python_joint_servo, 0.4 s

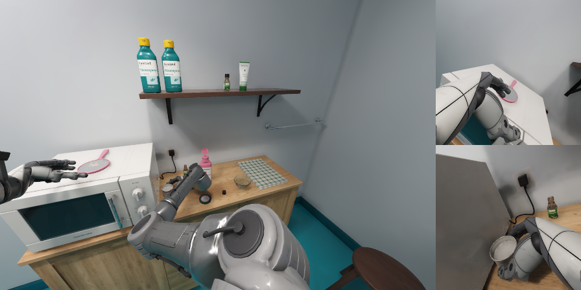R joints 58 9 98 90 8 -92 -15, 633 -564 844, 60 58 -54, 69 -72 0, 56, tips 13 14 134, 26 86 135, 7 87 135, -11 46 60. L joints 72 13 -33 74 -126 50 -105, 687 -255 1156, -8 -89 -44, -100 9 0, 78, tips 11 -4 134, 26 -98 135, 6 -98 135, -11 -43 71. Torso joints 693. Camera 97 -87 1426, 39 -83 -41, -91 -43 0
right.servo_j([1.004, 0.151, 1.703, 1.579, 0.143, -1.611, -0.264])
right.gripper.move(0.056)
right.move_thumb(0.013, 0.014, 0.134)
right.move_index(0.026, 0.086, 0.135)
right.move_middle(0.007, 0.087, 0.135)
right.move_ring(-0.011, 0.046, 0.060)
left.servo_j([1.249, 0.218, -0.582, 1.289, -2.197, 0.873, -1.825])
left.gripper.move(0.078)
left.move_thumb(0.011, -0.004, 0.134)
left.move_index(0.026, -0.098, 0.135)
left.move_middle(0.006, -0.098, 0.135)
left.move_ring(-0.011, -0.043, 0.071)
torso.move(0.693)

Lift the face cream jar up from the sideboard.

right.servo_j([1.078, 0.156, 1.675, 1.796, 0.077, -1.836, -0.222])
right.gripper.move(0.040)
right.move_thumb(0.014, 0.031, 0.132)
right.move_index(0.025, 0.078, 0.134)
right.move_middle(0.007, 0.078, 0.133)
right.move_ring(-0.011, 0.045, 0.061)
left.servo_j([1.250, 0.219, -0.582, 1.289, -2.197, 0.875, -1.824])
left.move_thumb(0.011, -0.005, 0.134)
torso.move(0.692)
